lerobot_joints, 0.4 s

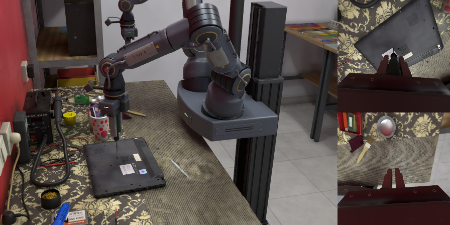R joints 0 3 -23 111 -20 59 -13, 341 -377 233, 0 0 -100, 0 -100 0, 8. L joints 31 36 39 99 -49 63 -5, 476 259 150, 0 0 -100, -55 -83 0, 26. Torso joints 498. Base. Camera 588 1452 747, -22 -89 -41, -97 23 1
{"right_j1.pos": -0.2, "right_j2.pos": 3.0, "right_j3.pos": -22.8, "right_j4.pos": 111.5, "right_j5.pos": -20.0, "right_j6.pos": 59.4, "right_j7.pos": -13.4, "right_grip.pos": 7, "left_j1.pos": 31.5, "left_j2.pos": 36.4, "left_j3.pos": 38.6, "left_j4.pos": 98.6, "left_j5.pos": -48.6, "left_j6.pos": 62.5, "left_j7.pos": -4.7, "left_grip.pos": 24, "t1.pos": 498.1, "forward.pos": 0.0, "left.pos": 0.0, "turn_left.pos": 0.0}

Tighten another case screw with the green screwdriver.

{"right_j1.pos": -0.2, "right_j2.pos": 3.1, "right_j3.pos": -22.8, "right_j4.pos": 111.5, "right_j5.pos": -20.0, "right_j6.pos": 59.3, "right_j7.pos": -13.4, "right_grip.pos": 8, "left_j1.pos": 24.9, "left_j2.pos": 32.9, "left_j3.pos": 28.6, "left_j4.pos": 100.3, "left_j5.pos": -42.6, "left_j6.pos": 58.2, "left_j7.pos": 44.7, "left_grip.pos": 0, "t1.pos": 498.5, "forward.pos": -0.1, "left.pos": 0.0, "turn_left.pos": 0.0}
